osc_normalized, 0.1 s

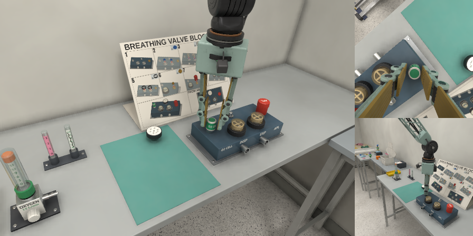R 816 -257 97, 0 0 -100, 73 69 0, 38. Base. Camera 367 147 512, 70 -43 -57, -50 -86 4

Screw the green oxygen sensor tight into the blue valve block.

[0.000, 0.000, 0.000, 0.000, 0.000, 0.006, 0.75, 0.000, 0.000, 0.000]
